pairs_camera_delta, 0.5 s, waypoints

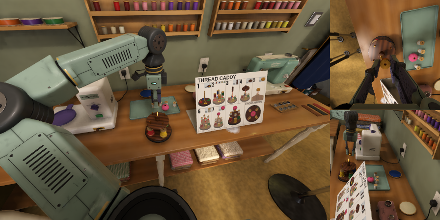R -40 -37 523, 0 72 69, -1 -69 72, 26. Base. Camera 538, 0 -73 -68

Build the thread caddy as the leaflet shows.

position x=+1 y=+26 z=+8 rotation rx=-0.7 ry=-3.4 rz=-3.3 grip=-26 | base forward=+0 left=+0 turn_left=+0.0
